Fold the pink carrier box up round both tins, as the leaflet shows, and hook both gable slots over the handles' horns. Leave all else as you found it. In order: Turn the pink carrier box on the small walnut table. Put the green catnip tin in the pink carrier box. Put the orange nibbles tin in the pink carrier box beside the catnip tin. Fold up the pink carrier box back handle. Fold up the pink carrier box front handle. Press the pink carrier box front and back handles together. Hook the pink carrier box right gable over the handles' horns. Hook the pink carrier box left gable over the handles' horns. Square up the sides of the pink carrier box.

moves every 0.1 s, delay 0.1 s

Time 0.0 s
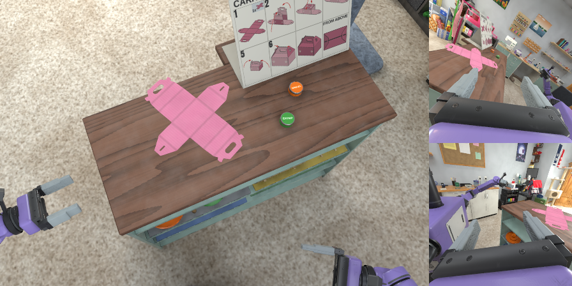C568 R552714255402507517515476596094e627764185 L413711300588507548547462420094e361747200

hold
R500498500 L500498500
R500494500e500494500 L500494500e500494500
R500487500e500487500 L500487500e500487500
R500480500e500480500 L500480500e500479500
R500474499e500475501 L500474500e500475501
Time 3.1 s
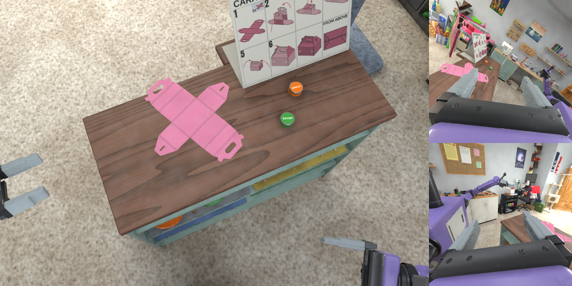C568 R552671255402507517515476596094e627721185 L412668300588507548547462420094e361704200

B520500499
B537500498
B550500497
B558500496
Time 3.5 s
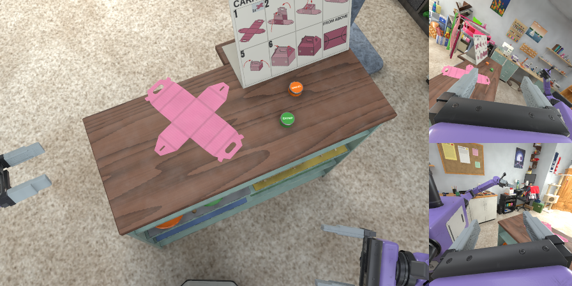C568 R553671263402507517515476596094e627721192 L413668309588507548546463420094e361704207

B561500496
B559500496
B552500496
B540500497
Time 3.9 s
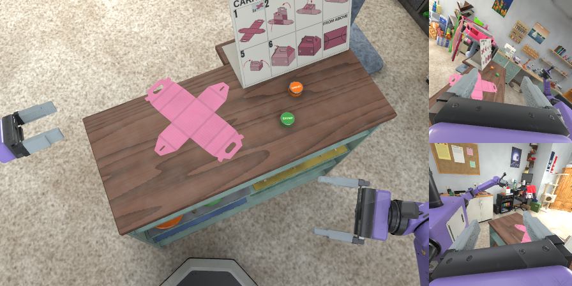C568 R554671288402507518516477596094e628721214 L415669335588507547546462419094e362704232

B525500498
hold
hold
hold
